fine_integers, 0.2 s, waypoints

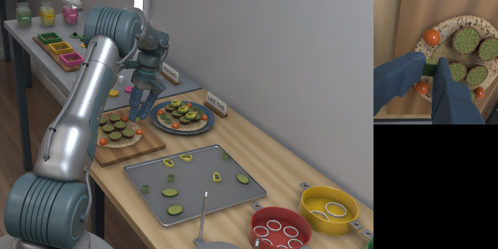R 596 314 72, -21 7 -98, -92 32 22, 15. Base. Camera -392 -594 868, 70 50 -52, 62 -78 9
59570,31409,7187,17397,-24466,-2670,1494,0,0,0

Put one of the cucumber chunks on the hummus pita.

59547,31426,6035,16870,-24859,-2710,1224,-2,-6,-1
